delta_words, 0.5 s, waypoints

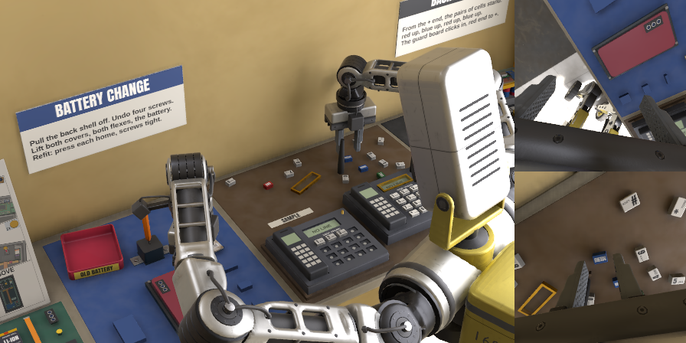R 201 1196 1680, 0 100 0, 96 0 29, 34. L -127 1049 1116, 0 100 0, 23 0 97, 110. Base. Camera 1235, -1 60 80, 100 1 0

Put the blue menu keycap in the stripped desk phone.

R down 18 near 1 L right 0 B500500500
